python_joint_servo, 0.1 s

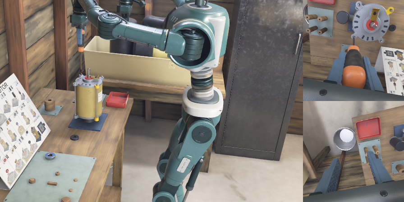R joints 119 69 -105 118 105 -98 48, 375 -305 384, -1 -1 -100, -1 100 -1, 50. L joints 95 -3 -78 54 87 -102 53, 532 -47 380, 1 -1 -100, 8 100 -1, 29. Torso joints 478. Base. Camera 67 1611 921, 7 -90 -43, -99 -11 7
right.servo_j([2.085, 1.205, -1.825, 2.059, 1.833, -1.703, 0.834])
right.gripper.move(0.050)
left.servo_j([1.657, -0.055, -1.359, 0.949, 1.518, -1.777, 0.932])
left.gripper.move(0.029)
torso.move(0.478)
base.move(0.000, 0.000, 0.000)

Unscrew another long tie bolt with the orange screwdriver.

left.servo_j([1.654, -0.059, -1.353, 0.948, 1.506, -1.785, 0.418])
left.gripper.move(0.001)
